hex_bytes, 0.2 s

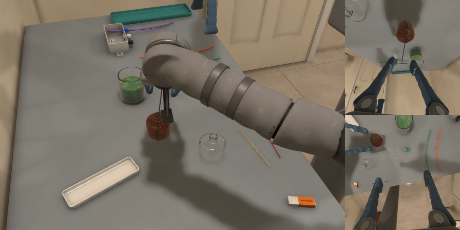R 82 411 812, 0 100 0, -20 0 98, 124. L -27 529 657, -7 77 64, -99 -13 5, 46. Camera 689, 0 69 73, 100 0 0

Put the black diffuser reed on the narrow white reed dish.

8008008008008008000008027FD886800800800A0E
